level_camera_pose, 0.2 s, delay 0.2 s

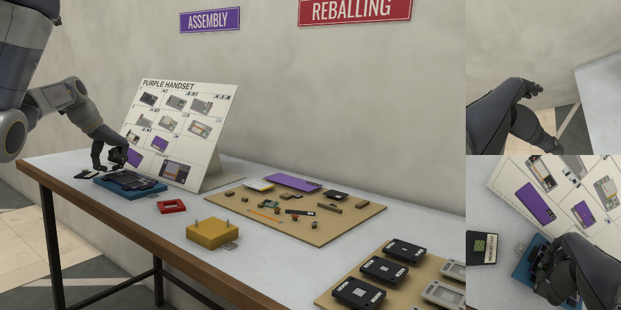R -326 304 963, -1 99 -12, 69 10 72, 7, tips 18 31 107, 19 60 109, 6 45 62, -10 43 56, -22 42 51. L -610 -110 1266, 0 100 0, -40 0 -92, 96, tips 15 12 123, 21 -106 124, 4 -106 125, -13 -107 122, -28 -104 102. Base. Camera 335, 0 25 97, 100 -1 0
R418576491499599488569510572007t500500500i500500500m500500500r500500500l500500500 L348472567500600500460500408096t500500500i500500500m500500500r500500500l500500500 B500500500

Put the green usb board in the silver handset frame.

R418578491496599489569510571000t499505497i501492496
